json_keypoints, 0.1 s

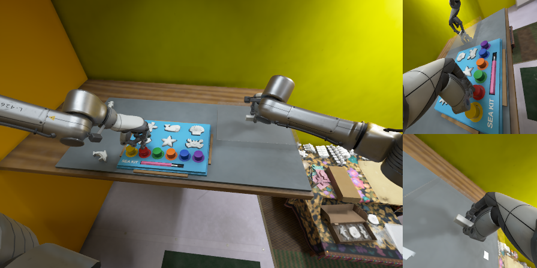R 758 -39 65, 2 0 -100, 99 17 2, 10, tips 16 35 133, 26 61 135, 8 61 134, -11 46 60. L 479 343 70, 1 -1 -100, -71 71 -1, 0, tips 22 -48 87, 19 -52 135, 6 -47 80, -11 -43 71. Base. Head 15 46. Camera 114 24 574, 68 18 -71, 26 -96 0
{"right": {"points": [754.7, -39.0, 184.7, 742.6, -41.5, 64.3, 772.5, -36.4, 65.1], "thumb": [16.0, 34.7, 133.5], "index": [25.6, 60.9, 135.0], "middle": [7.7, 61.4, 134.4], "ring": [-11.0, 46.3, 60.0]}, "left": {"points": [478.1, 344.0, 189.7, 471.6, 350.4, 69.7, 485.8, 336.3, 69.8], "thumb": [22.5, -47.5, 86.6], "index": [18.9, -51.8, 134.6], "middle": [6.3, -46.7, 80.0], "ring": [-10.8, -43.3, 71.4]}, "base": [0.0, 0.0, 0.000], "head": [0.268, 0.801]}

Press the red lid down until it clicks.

{"right": {"points": [754.7, -39.8, 182.8, 747.8, -41.3, 62.6, 767.5, -38.0, 63.1], "thumb": [17.5, 59.7, 124.4], "index": [23.1, 47.8, 130.1], "middle": [6.3, 50.1, 129.3], "ring": [-11.0, 46.0, 59.8]}, "left": {"points": [479.1, 343.1, 175.2, 472.2, 350.1, 55.2, 486.3, 336.0, 55.2], "thumb": [22.3, -47.6, 86.4], "index": [18.9, -52.2, 134.7], "ring": [-10.8, -43.3, 71.3]}}
